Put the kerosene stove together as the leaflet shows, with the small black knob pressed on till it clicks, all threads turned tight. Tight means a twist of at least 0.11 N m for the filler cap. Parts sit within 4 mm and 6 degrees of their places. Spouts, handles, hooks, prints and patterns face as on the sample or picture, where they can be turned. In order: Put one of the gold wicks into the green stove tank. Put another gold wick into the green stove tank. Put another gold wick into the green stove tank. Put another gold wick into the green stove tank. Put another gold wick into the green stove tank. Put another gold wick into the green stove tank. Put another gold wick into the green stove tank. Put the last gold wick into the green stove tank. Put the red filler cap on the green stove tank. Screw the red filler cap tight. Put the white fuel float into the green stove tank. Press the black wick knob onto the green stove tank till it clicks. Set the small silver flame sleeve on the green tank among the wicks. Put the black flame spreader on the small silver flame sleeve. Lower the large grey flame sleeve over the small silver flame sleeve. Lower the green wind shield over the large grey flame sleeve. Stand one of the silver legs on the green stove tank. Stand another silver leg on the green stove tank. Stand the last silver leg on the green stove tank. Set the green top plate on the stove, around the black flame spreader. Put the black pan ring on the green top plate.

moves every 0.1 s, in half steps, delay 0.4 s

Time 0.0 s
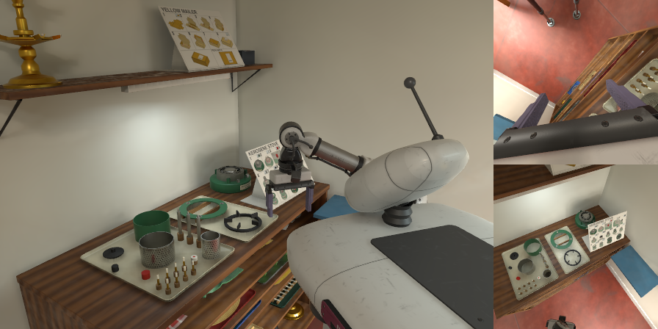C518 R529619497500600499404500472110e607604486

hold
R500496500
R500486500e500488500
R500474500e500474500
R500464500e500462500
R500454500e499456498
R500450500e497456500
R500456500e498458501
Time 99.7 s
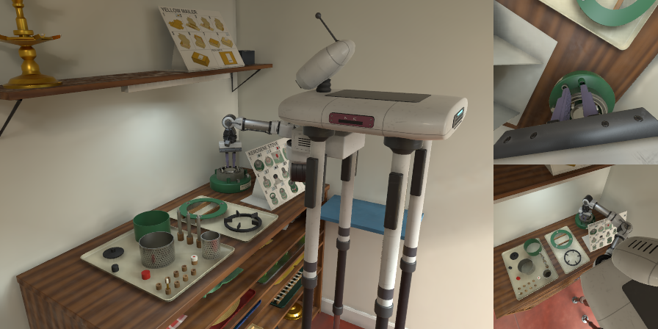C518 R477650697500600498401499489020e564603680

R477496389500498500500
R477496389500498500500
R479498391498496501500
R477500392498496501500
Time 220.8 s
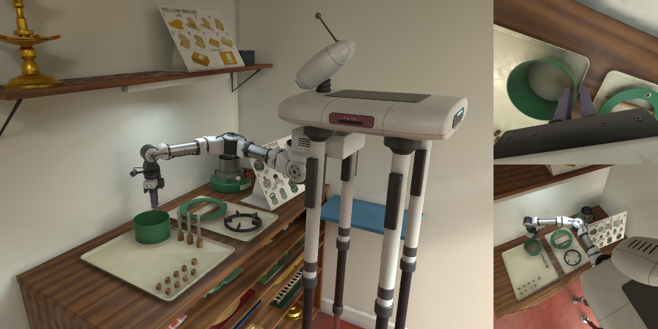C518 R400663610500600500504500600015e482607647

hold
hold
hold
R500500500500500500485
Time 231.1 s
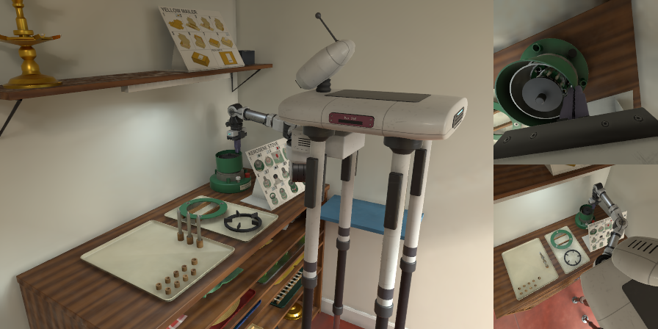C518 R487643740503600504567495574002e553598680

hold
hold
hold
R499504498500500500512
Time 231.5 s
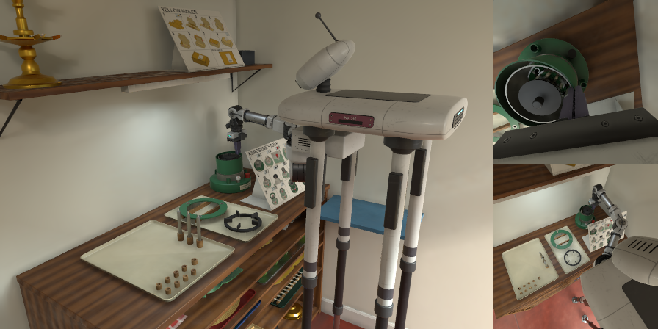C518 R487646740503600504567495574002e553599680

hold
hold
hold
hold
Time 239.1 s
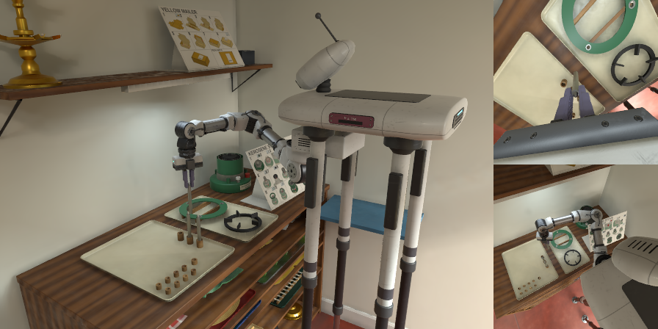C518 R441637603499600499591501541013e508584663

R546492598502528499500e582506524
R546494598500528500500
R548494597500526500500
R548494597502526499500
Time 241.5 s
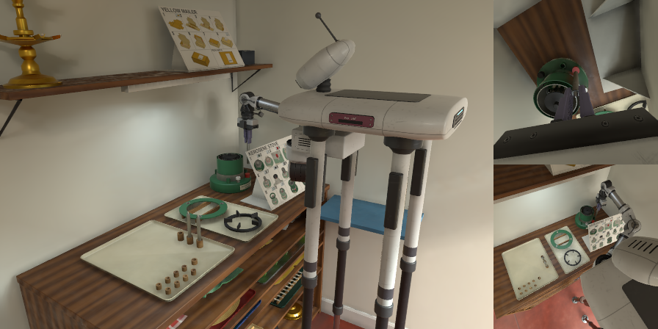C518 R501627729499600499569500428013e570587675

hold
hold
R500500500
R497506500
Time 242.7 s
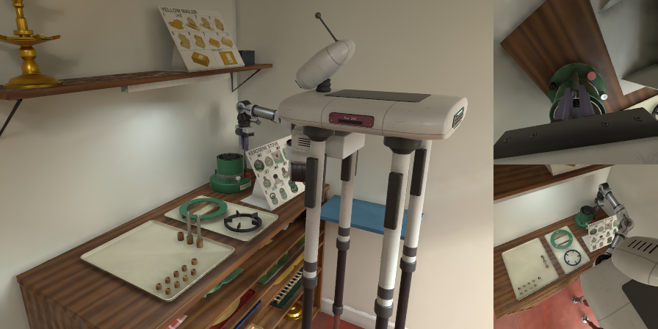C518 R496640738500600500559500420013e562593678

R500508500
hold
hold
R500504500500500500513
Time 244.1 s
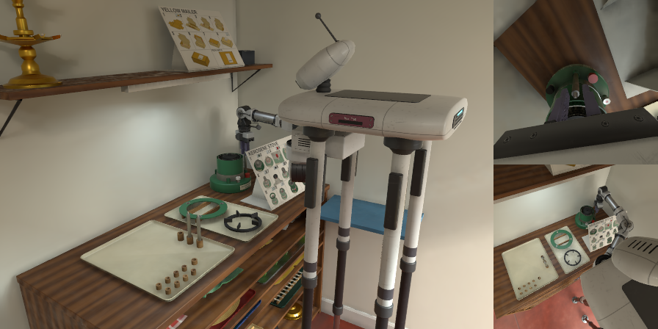C518 R496646738500600500559500420026e563597679

R478460429505470506500
R471474409505466506500
R467486401504466505500
R467492399504466505500
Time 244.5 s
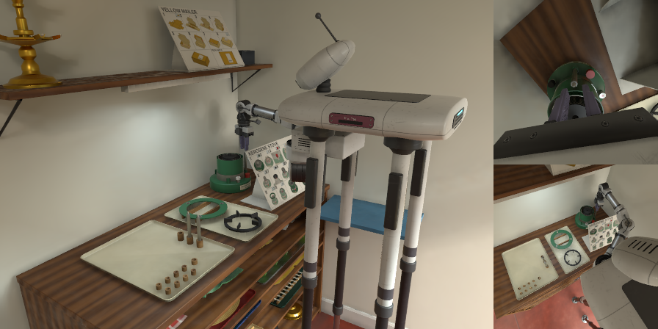C518 R496637736499600501562501422026e563593678

R467496399504466505500
R466500397504468505500e511502498
R467502396505468503500e506504500
R467504399505468503500
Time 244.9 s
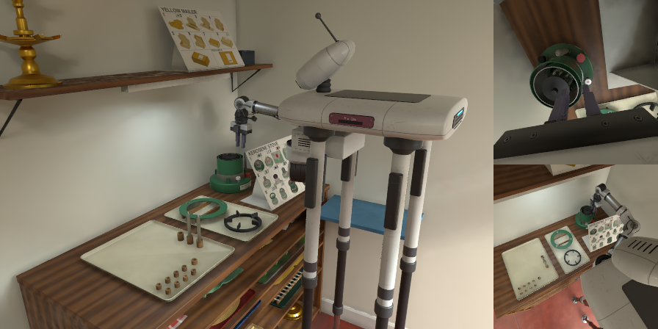C518 R490630718494600504579508439026e571589675

R467506399505468503500
R467508399505468503500
R467508399505468503500
R467508399508468506500
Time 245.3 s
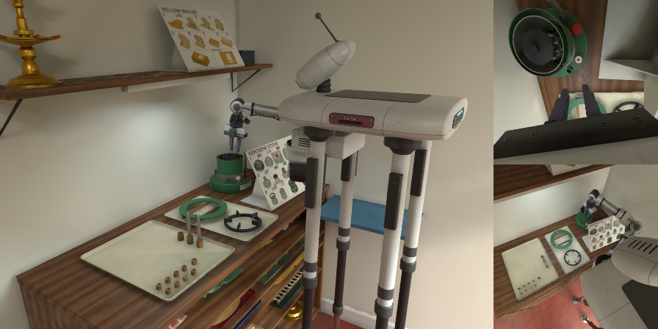C518 R482630696490599507591512460026e574588674

R467508399511468506500
R467506404514470509500
R466504410515470514500e469496504
R469502410516470512500e462494502
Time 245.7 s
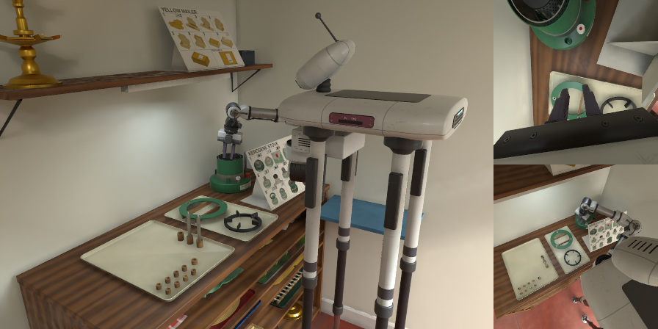C518 R475631674485598509597516484026e572587674

R468500406515470508500e440504507
R467500401514470504500e419508507
R467502399513470502500e411494498
R468502397514470501500e401496494
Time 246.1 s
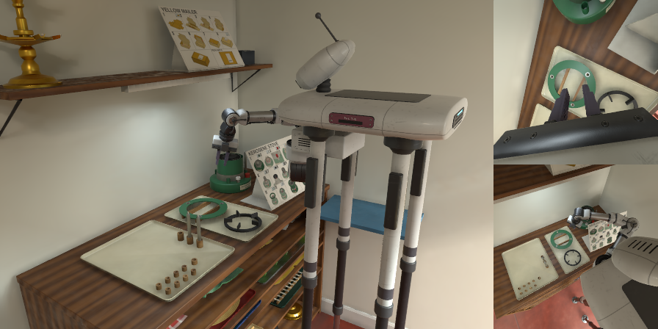C518 R467633653476596515597523509026e565585675

R470502399514470501500e390506487
R467504399513470499500e394492476
R467506399514470498500e386492464
R468508397514470498500e381504458
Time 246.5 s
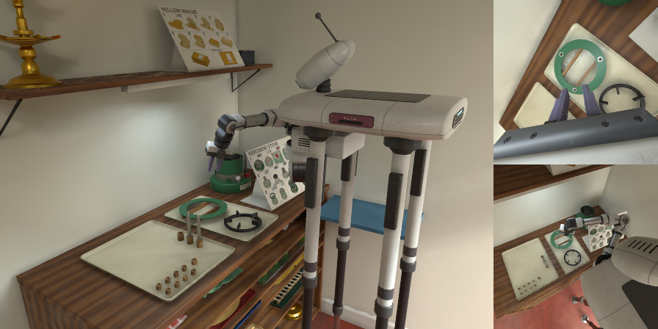C518 R460633632468593520591524533026e549585676

R470512399514470498500e389500449
R470514402516470497500
R470518402517470498500e404484427
R469526407517470501500e401518430
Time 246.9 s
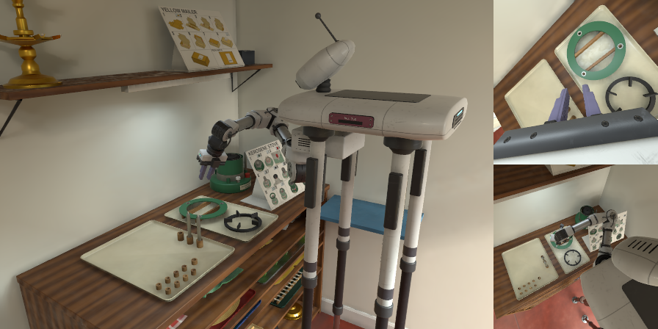C518 R453633610464591522581519555026e525584671

R471538416517472501500e409532433
R479544436514476501500e437518443
R488540465511484501500
R497528487
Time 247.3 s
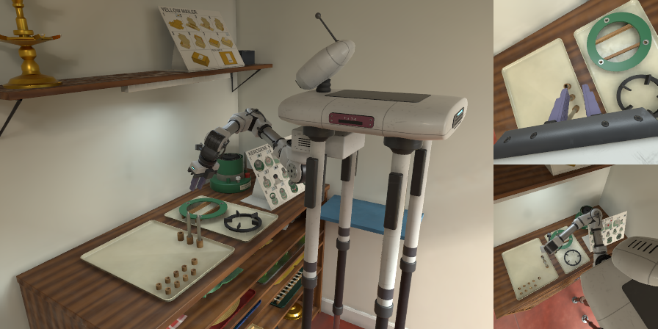C518 R446637589460588525567509574026e502582657

R500514497500498500500
hold
hold
hold
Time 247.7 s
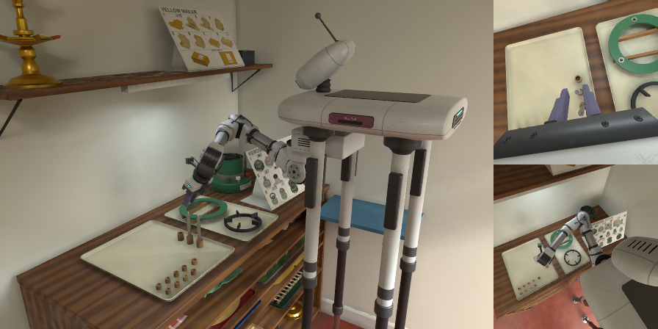C518 R441645575456585528553500585026e487586646

R500518503
R500534503
R500540503
R500538500
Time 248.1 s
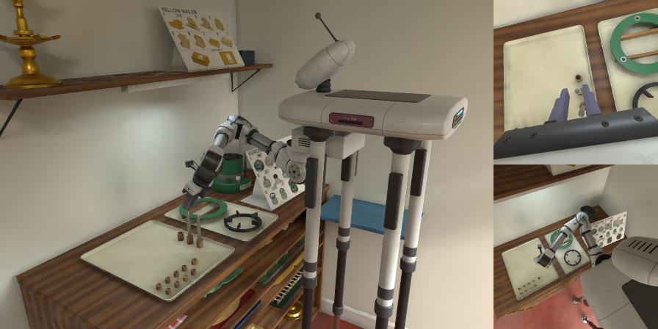C518 R441647575456585527552500585026e487587645

R500534500
R500528500
R500516500
hold
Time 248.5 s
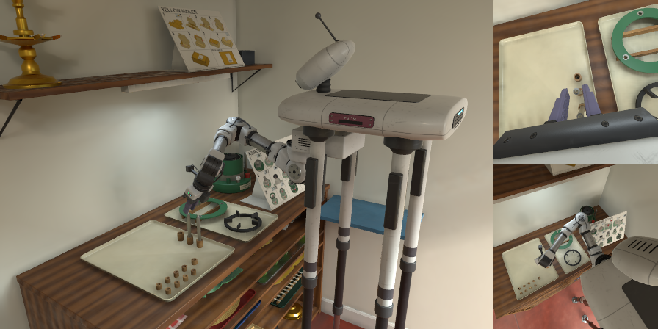C518 R441653575456585527553500585026e486589646

hold
R500500500500500500474
hold
hold
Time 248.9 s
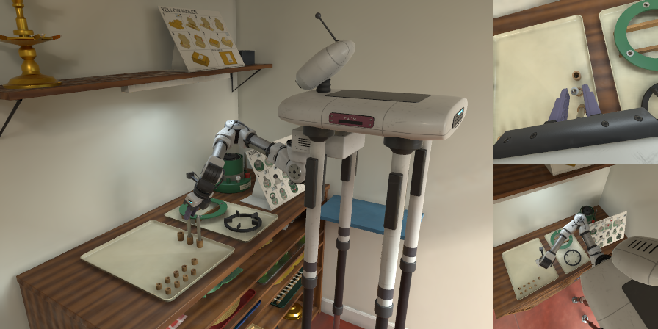C518 R440659575456585527553500585026e484592645

hold
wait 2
R500496500
R500476500
R501454502
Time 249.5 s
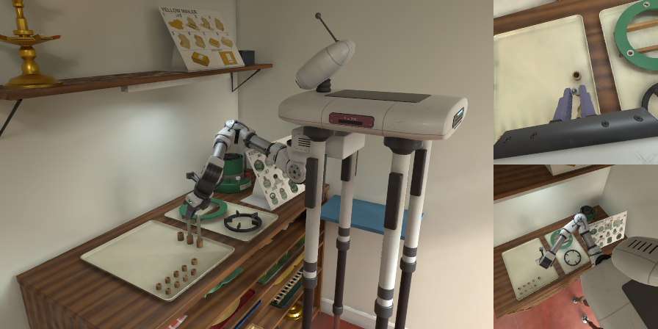C518 R441659575456585527553500585013e484592645

R501440507
R500438518500504500500
R503444548
R503454580498506501500
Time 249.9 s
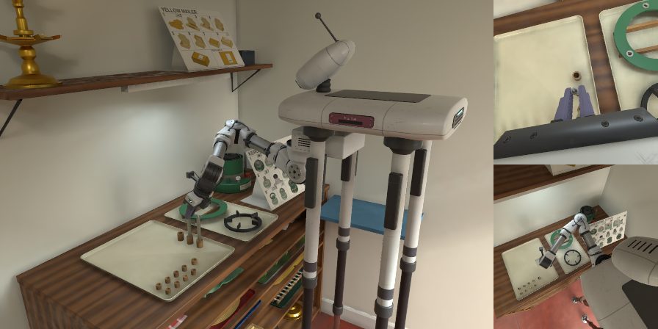C518 R440657575456585527553500585013e485591645

R503468601498506501500
R504478608500506500500
R503484609500506500500
R503486609498506501500
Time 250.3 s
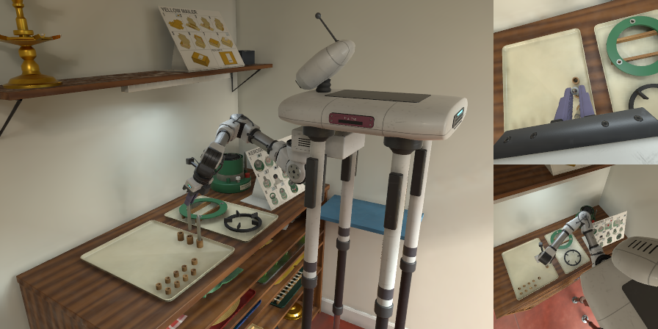C518 R441644580456586528554500584013e491586650

R503490612498504501500e591528556
R503490612498506501500
R500490612498506501500
R498488610500506503500
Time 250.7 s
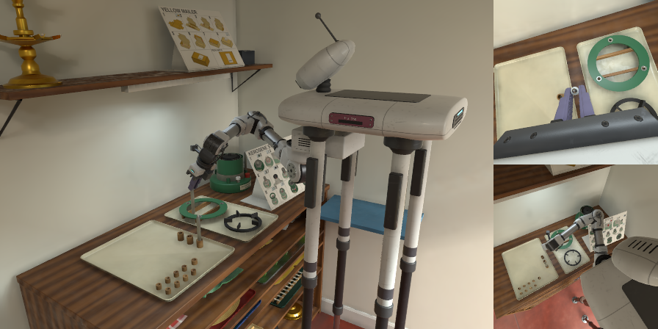C518 R442638603457586529558501582013e510586665

R498488610498508504500
R498490610497508503500
R498490610498508501500
R498490610498508501500
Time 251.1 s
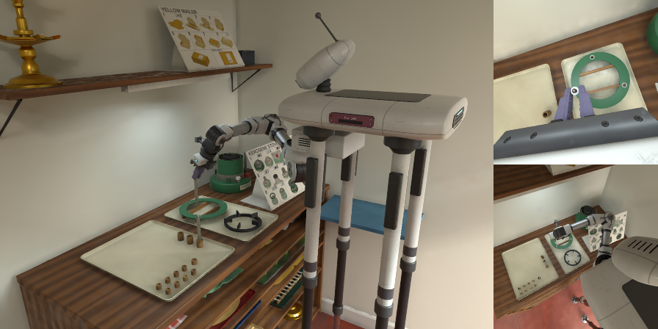C518 R443636627457586529561504580013e529592675

R498490610497508503500
R498490610497508503500
R501488611497508503500
R501488611498506501500
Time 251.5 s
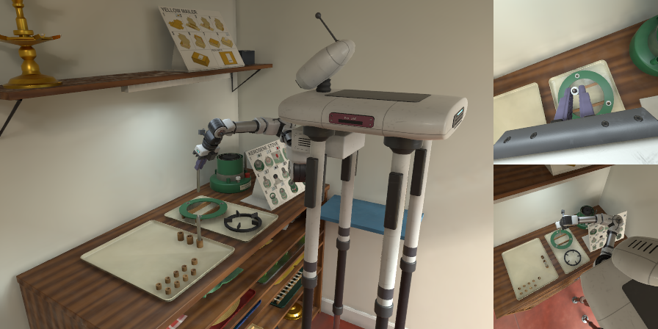C518 R443634651457585530565506576013e544597679

R503490609500506503500
R503492609500508503500
R504492611498508501500
R507490611498506501500
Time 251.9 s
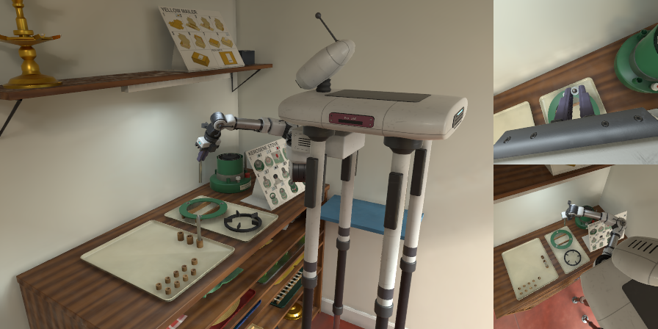C518 R443631675458586530569509572013e553600680

R511492610
R516494609
R520496608503500500500e496510501
R526500605506498498500e496516501
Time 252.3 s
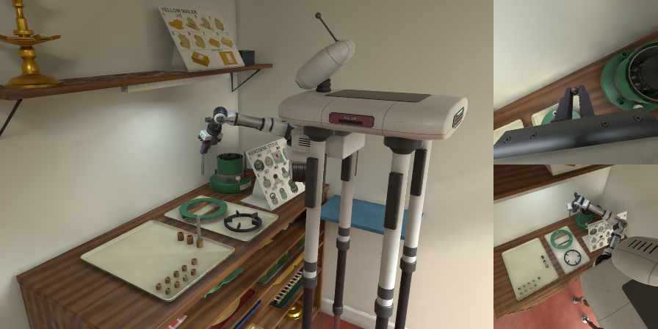C518 R444630700458586530572511568013e555602680

R536510596509490495500e500516503
R539522580510486494500e511510501
R529532552510484494500e514514501
R515532524509486495500e510518502
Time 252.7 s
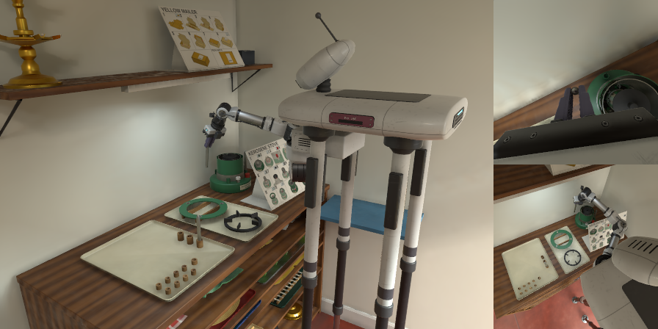C518 R448628723458585531573511567013e555604681

R505520506505492496500
R500506500
hold
hold
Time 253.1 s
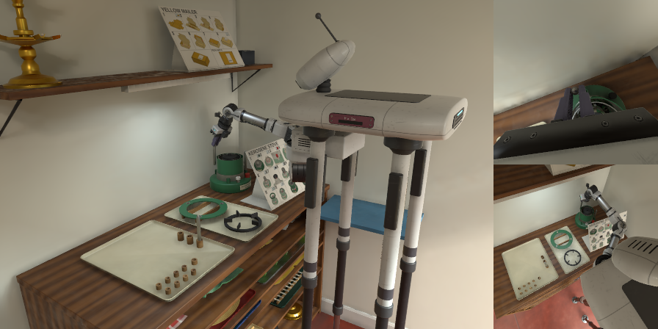C518 R455633740459585532567504574013e556607681

R502512499
R502524499502500499500
R500526500
R500520500
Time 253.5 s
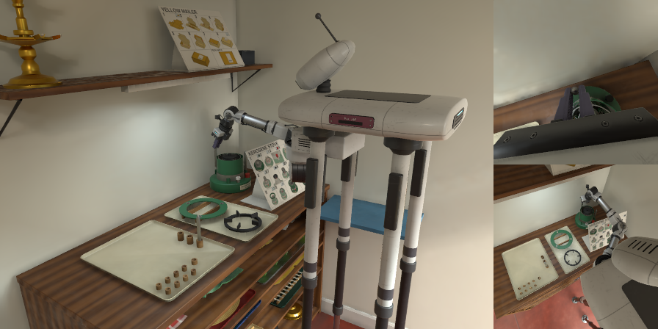C518 R456636741459585533564501577013e556609681

R500512500
hold
hold
hold
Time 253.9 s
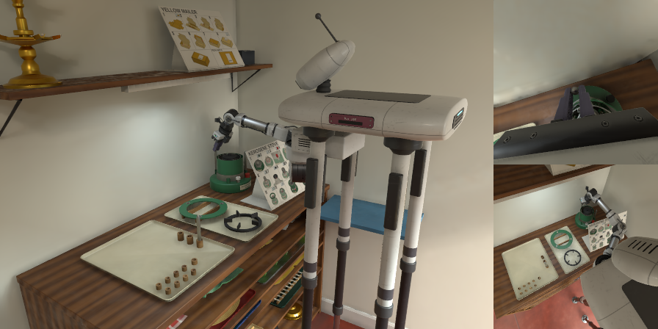C518 R456640741460585533564500577013e557610681

R500510500498500501500
R500520500
R500526500
R499522498
R500514497
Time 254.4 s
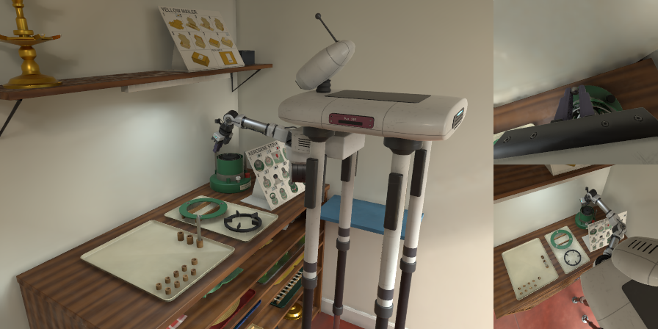C518 R456641741460585533564500577013e557611681

hold
hold
hold
R500502500499500498513
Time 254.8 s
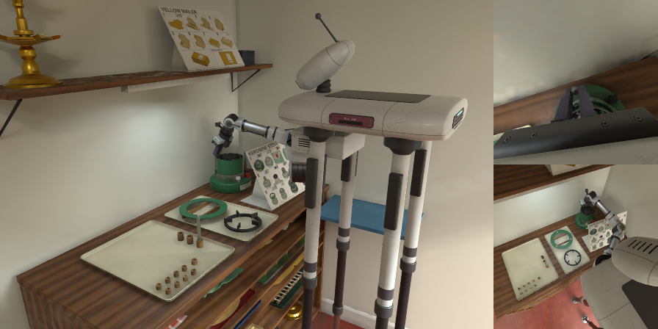C518 R456646741460585533564500577013e558614681

hold
hold
hold
R500486500
R500464500
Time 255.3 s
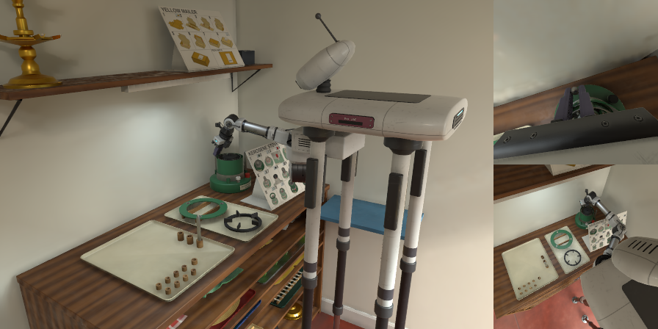C518 R456646741460585533564500577014e558614681

R500448494502498499500
R500444484502492496500
R498450462502484490500
R497460430504478486500
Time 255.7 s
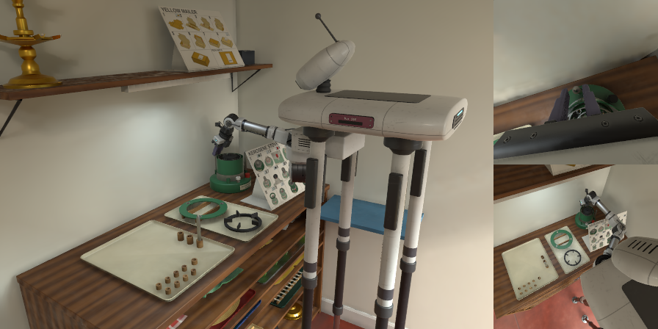C518 R456644741460585533564500577026e558613681

R498470406508472485500
R498480398508470485500
R498490395508470485500
R497496394508470485500
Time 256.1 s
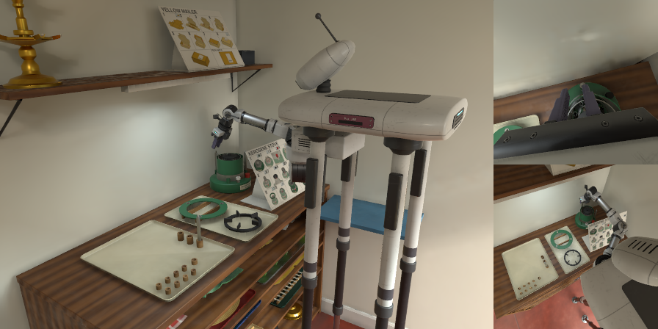C518 R456633735461587531557496582026e557607681

R499500392507470486500
R497502394507472486500
R497504394507472486500e492490499
R496506392505470488500
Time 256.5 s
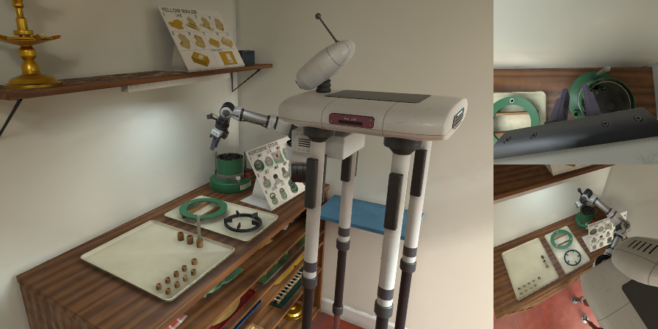C518 R455629713465589529537485592026e560601680

R496508392505470488500
R497506394505470488500
R497506394506472489500
R497508394505472488500
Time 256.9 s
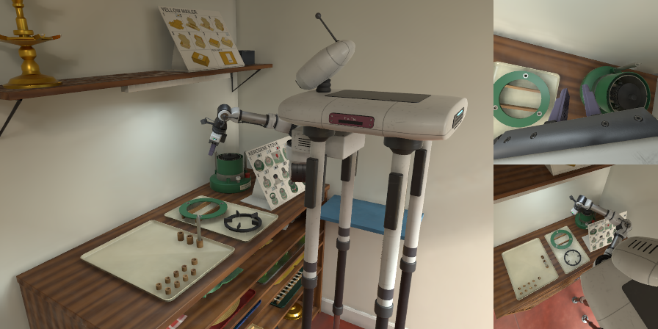C518 R454630689468591527514477596026e560598679

R497510391505470488500
R499510392504470486500
R497510394501470486500
R498510395500470484500
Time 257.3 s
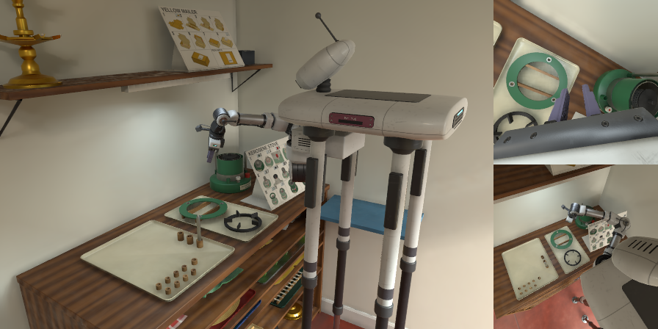C518 R453631666470592525491472595026e556594679

R500510397497470481500
R501508401493472480500
R499504402493472480500
R498502398494470484500
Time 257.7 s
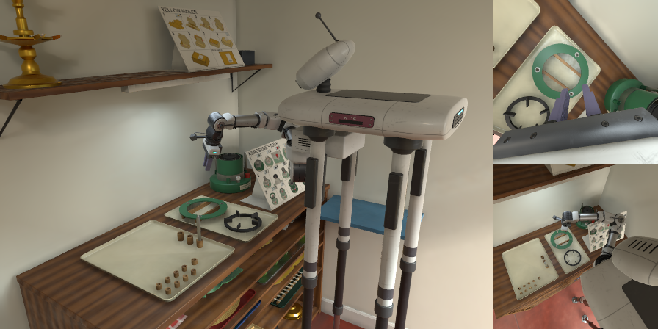C518 R453633643475595521467472590026e545590677

R500504394497470487500e421498471
R499506392498470489500
R499508392496468490500
R497510394495468491500
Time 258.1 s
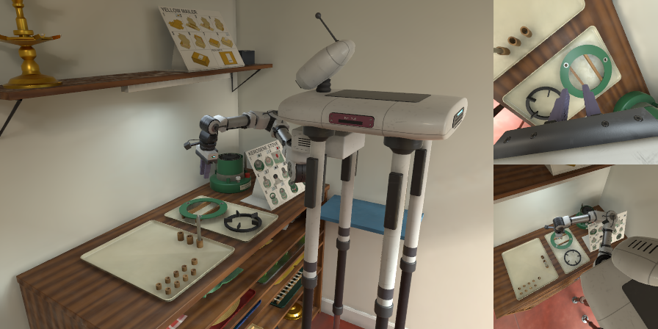C518 R452635621485598512444481581026e529587673

R498514395496468493500
R498520395498468491500
R499528399495468491500
R497538409495468491500
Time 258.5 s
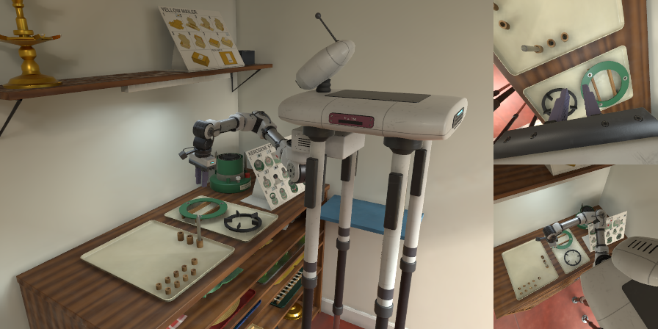C518 R452636597491599508425488566026e512586666

R500544433493474492500
R501542462495482494500
R499530487
R500514497
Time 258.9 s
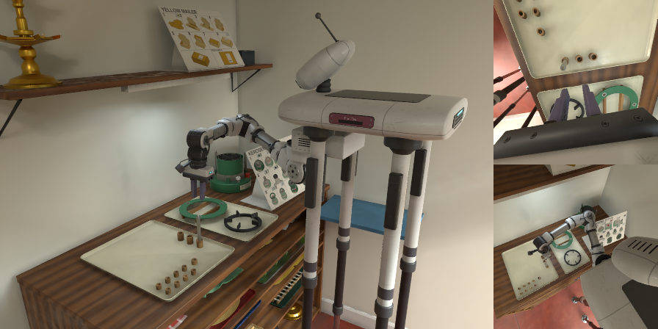C518 R451641575496600503411495546026e495588655

hold
hold
hold
R500520500499500498500
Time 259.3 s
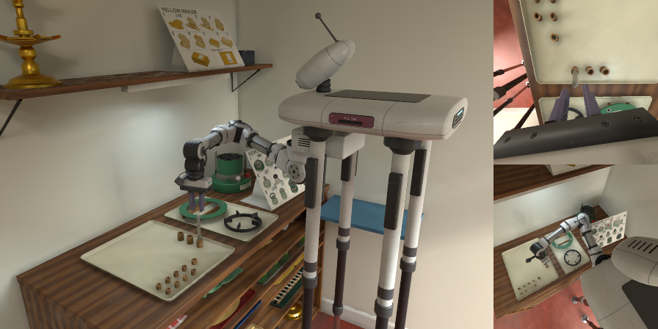C518 R451649568500600501407500536026e487593649

R500538500
R500544500
R500536500
R500520500
R501508502
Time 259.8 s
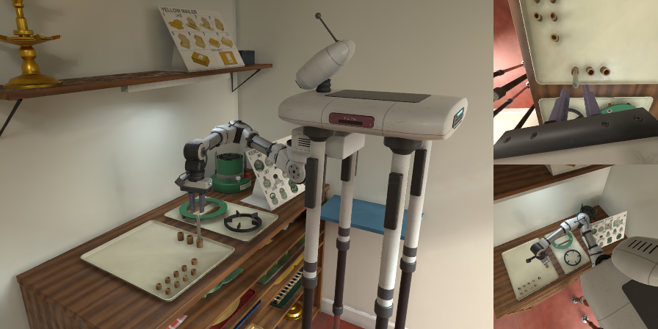C518 R451650568500600500407500536026e487594650

hold
hold
R500498500497500500474
hold
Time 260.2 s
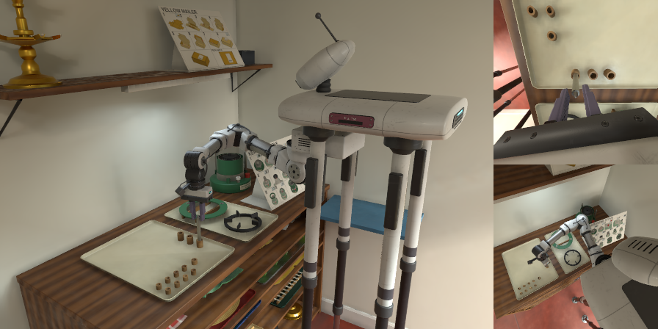C518 R451658568500600500407500536026e486597650

R500500500500500500500
hold
hold
hold
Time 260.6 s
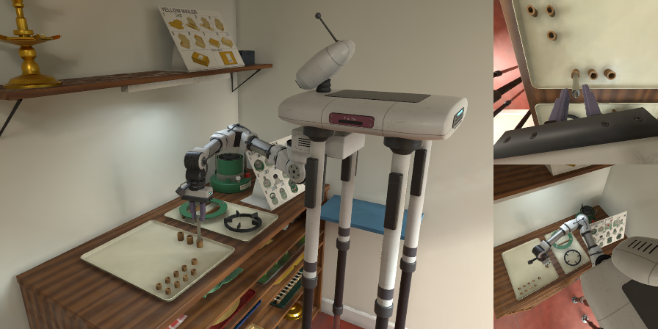C518 R451658568500600499407501536026e487598650

R500496500
R500476500
R498454501
R500442506
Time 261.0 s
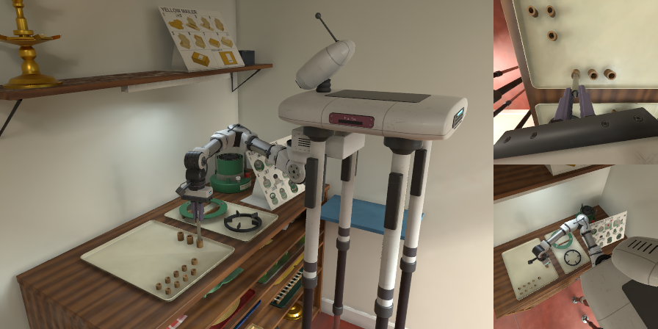C518 R451658568500600499407501536013e487598650

R503440516500498500500e514480507
R507444544e534486529
R509450574500498500500e554492549
R514460594500496500500
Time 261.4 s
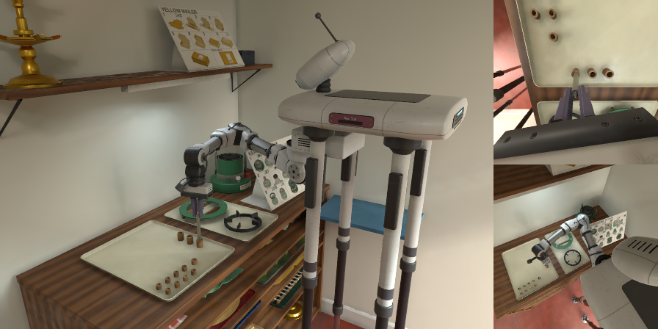C518 R451653568500600499407501536013e487595650

R516470600
R516476603502496499500
R516480606
R516486606502498499500e585498545
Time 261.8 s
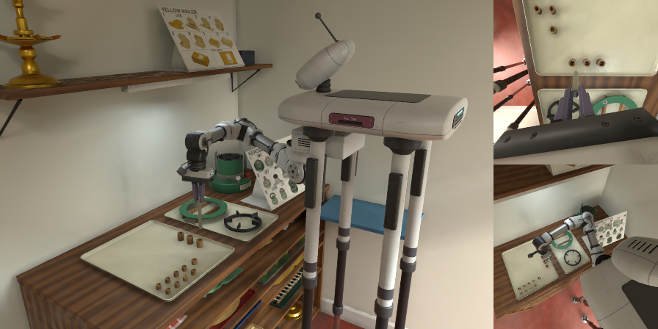C518 R452641577500600499406500535013e495592656

R516488606500496500500e590484536
R516488606
R517490607502498499500
R517492607502498499500e581486517
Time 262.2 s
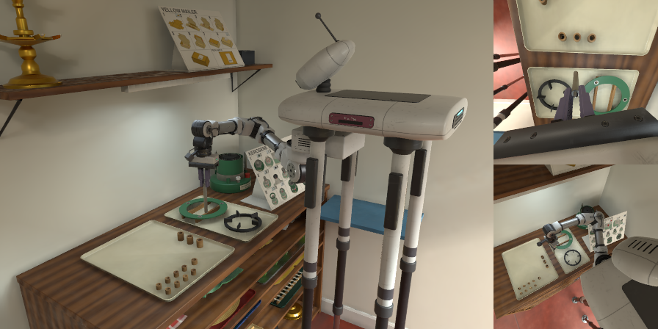C518 R456635600500600499405500532013e511594668

R516490606503496500500e580482512
R516486606e566500511
R516488606500498500500e556508509
R516488606500498500500e558482500
